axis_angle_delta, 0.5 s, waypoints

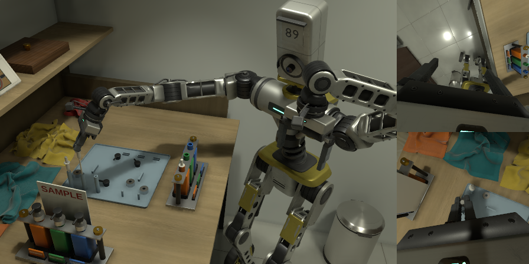R 666 -457 212, 50 -17 -85, -32 -95 0, 8. L 370 235 443, 0 0 -100, 0 -100 0, 110. Base. Camera 1058 590 977, -57 -61 -55, -74 67 4

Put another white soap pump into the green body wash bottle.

right position: -5.1 3.3 9.0; rotation: 0.00 0.00 1.00 14.8; gripper: 0.6
left position: 0.0 0.1 0.0
base: 0.0 0.0 0.0
